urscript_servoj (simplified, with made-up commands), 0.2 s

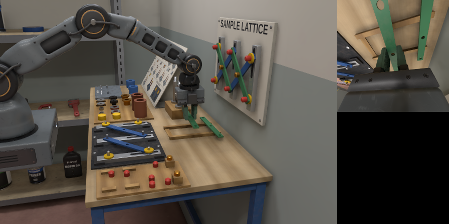R joints 0 54 67 0 57 -83, 648 3 66, 4 0 -100, 99 -12 4, 20. Torso joints 476. Base. Camera 298 -921 440, 26 90 -34, 96 -28 0
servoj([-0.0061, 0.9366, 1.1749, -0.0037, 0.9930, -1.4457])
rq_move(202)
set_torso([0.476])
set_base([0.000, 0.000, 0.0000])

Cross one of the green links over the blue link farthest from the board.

servoj([-0.0196, 0.7760, 1.4593, -0.0090, 0.8790, -1.2889])
rq_move(255)
set_base([0.000, 0.000, 0.0003])
